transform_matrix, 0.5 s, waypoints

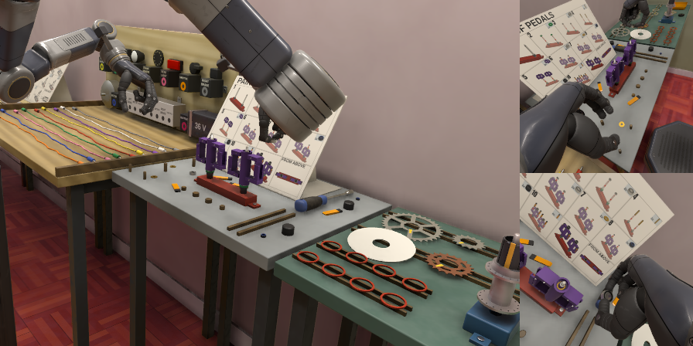R 475 -139 161, 1 0 -100, 99 14 1, 6, tips 18 31 107, 18 61 108, 7 45 63, -10 43 56, -22 42 51. L 369 263 177, -32 -34 -88, -73 69 0, 33, tips 15 -23 124, 24 -71 125, 6 -70 125, -10 -40 66, -21 -39 60. Base. Camera -260 -757 390, 72 63 -30, 68 -73 9
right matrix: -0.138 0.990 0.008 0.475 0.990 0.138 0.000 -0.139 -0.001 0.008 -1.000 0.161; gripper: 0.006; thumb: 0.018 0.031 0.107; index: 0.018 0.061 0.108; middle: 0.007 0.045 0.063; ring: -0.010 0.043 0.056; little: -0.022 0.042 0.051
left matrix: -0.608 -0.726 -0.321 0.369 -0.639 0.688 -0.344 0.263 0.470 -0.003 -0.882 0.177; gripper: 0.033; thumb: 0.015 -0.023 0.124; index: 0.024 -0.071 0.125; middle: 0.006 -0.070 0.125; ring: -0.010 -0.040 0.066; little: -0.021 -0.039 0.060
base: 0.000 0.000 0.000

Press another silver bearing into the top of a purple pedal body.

right matrix: -0.118 0.993 0.006 0.461 0.993 0.118 -0.001 -0.076 -0.002 0.006 -1.000 0.149; gripper: 0.000; thumb: 0.018 0.036 0.104; index: 0.019 0.054 0.104
left matrix: -0.608 -0.726 -0.321 0.369 -0.639 0.688 -0.344 0.264 0.471 -0.004 -0.882 0.177; thumb: 0.015 -0.023 0.125; index: 0.024 -0.070 0.125
